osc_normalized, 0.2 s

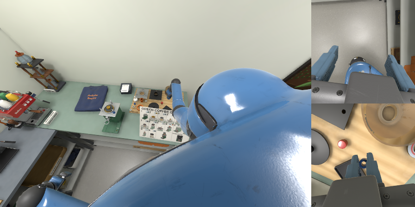R 517 -551 907, 17 5 -98, -14 -99 -7, 16. L 375 387 1013, 29 18 -94, 50 -86 -1, 94. Base. Head -38 55. Camera 87 -44 1729, 45 -35 -82, -62 -79 0

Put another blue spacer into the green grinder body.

[0.090, 0.222, 0.154, 0.015, 0.067, -0.091, 0.82, 0.000, 0.000, 0.000, 0.000, 0.000, 0.000, -1.00, 0.000, 0.000, 0.000, 0.000, 0.000]
